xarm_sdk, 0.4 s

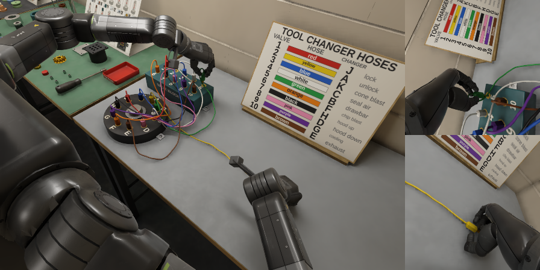R 416 -338 -4, -1 0 -100, 98 -20 -1, 15, tips 17 26 106, 17 68 107, 6 43 75, -10 40 66, -21 39 60. L 634 98 128, 30 18 -94, -69 72 -9, 6, tips 15 -35 124, 24 -58 126, 6 -54 125, -10 -43 56, -22 -42 51. Base. Camera 17 -406 645, 53 43 -73, 64 -77 0
right.set_servo_cartesian([415.9, -337.6, -4.1, -179.6, 0.2, 78.5])
right.set_gripper_position(133)
right.move_thumb(17.1, 25.6, 106.0)
right.move_index(17.4, 67.9, 107.4)
right.move_middle(6.5, 43.3, 74.5)
right.move_ring(-9.9, 40.3, 66.2)
right.move_little(-21.2, 38.9, 59.7)
left.set_servo_cartesian([633.7, 98.4, 127.7, -174.8, 20.1, -134.7])
left.set_gripper_position(53)
left.move_thumb(14.8, -34.8, 124.5)
left.move_index(24.4, -57.6, 126.3)
left.move_middle(5.9, -54.0, 125.4)
left.move_ring(-9.9, -43.3, 55.7)
left.move_little(-21.9, -42.1, 50.6)
base.move(0.0, 0.0, 0.0)

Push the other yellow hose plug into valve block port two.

right.set_servo_cartesian([415.4, -337.7, -5.2, -179.5, 0.3, 78.5])
right.set_gripper_position(67)
right.move_thumb(17.1, 30.6, 106.0)
right.move_index(17.5, 61.7, 107.3)
right.move_middle(6.5, 43.3, 74.6)
right.move_ring(-10.0, 40.5, 66.3)
right.move_little(-20.6, 38.9, 59.7)
left.set_servo_cartesian([636.3, 97.1, 117.0, -175.5, 19.0, -134.9])
left.set_gripper_position(0)
left.move_thumb(16.7, -53.2, 117.8)
left.move_index(21.7, -46.0, 122.1)
left.move_middle(5.5, -46.0, 121.6)
left.move_ring(-10.0, -43.6, 55.6)
left.move_little(-21.5, -42.1, 50.5)
